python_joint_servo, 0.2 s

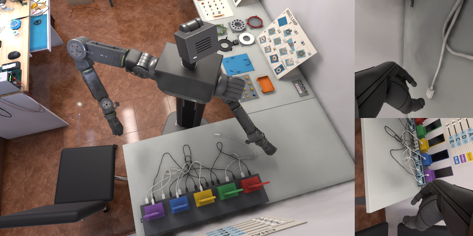R joints 2 101 -54 128 143 7 -113, 336 -341 966, 39 -18 -90, 42 91 0, 15, tips 13 20 105, 13 59 105, 6 37 62, -8 34 55, -18 33 50. L joints -29 -2 48 99 -26 -37 1, 115 591 820, -44 55 -71, -78 -62 0, 16, tips 12 -19 104, 13 -59 105, 5 -36 62, -9 -34 55, -18 -33 50. Torso joints 857. Base. Camera 585 119 2103, -36 -12 -93, -30 95 -1
right.servo_j([0.031, 1.769, -0.950, 2.236, 2.499, 0.116, -1.975])
right.gripper.move(0.015)
right.move_thumb(0.013, 0.020, 0.105)
right.move_index(0.013, 0.059, 0.105)
right.move_middle(0.006, 0.037, 0.062)
right.move_ring(-0.008, 0.034, 0.055)
right.move_little(-0.018, 0.033, 0.050)
left.servo_j([-0.510, -0.033, 0.845, 1.731, -0.460, -0.651, 0.022])
left.gripper.move(0.016)
left.move_thumb(0.012, -0.019, 0.104)
left.move_index(0.013, -0.059, 0.105)
left.move_middle(0.005, -0.036, 0.062)
left.move_ring(-0.009, -0.034, 0.055)
left.move_little(-0.018, -0.033, 0.050)
torso.move(0.857)
base.move(0.000, 0.000, 0.000)

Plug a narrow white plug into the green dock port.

right.move_middle(0.006, 0.036, 0.061)
right.move_little(-0.018, 0.033, 0.049)
left.servo_j([-0.505, -0.030, 0.847, 1.696, -0.471, -0.617, 0.031])
